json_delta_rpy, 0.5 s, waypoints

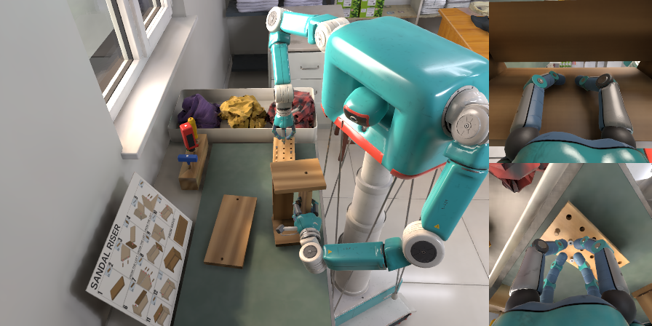R 138 -396 95, -1 0 -100, 56 83 -1, 18, tips 0 -15 123, 16 0 123, 0 16 123, -16 0 124. L 286 -8 153, -43 -90 -1, 63 -31 72, 18, tips 0 18 121, 19 0 122, 0 -14 122, -13 0 122. Base. Camera 755 663 1090, -27 -68 -68, -90 43 -7

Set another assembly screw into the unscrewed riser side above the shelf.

{"right": {"position": {"x": 0.4, "y": 0.9, "z": -24.1}, "rotation": {"roll": 0.2, "pitch": -0.3, "yaw": 0.0}, "thumb": {"thumb_x": 0.0, "thumb_y": -0.3, "thumb_z": 0.3}, "index": {"index_x": 0.2, "index_y": 0.0, "index_z": 0.5}, "middle": {"middle_x": 0.0, "middle_y": 0.2, "middle_z": 0.1}, "ring": {"ring_x": -0.5, "ring_y": 0.0, "ring_z": 0.0}}, "left": {"position": {"x": 0.3, "y": -0.1, "z": -6.3}, "rotation": {"roll": 0.3, "pitch": 0.0, "yaw": 0.1}, "grip": 0.03, "thumb": {"thumb_x": 0.0, "thumb_y": -29.5, "thumb_z": -21.6}, "index": {"index_x": -41.9, "index_y": 0.0, "index_z": -36.9}, "middle": {"middle_x": 0.0, "middle_y": 40.0, "middle_z": -40.0}, "ring": {"ring_x": 39.0, "ring_y": 0.0, "ring_z": -40.0}}}
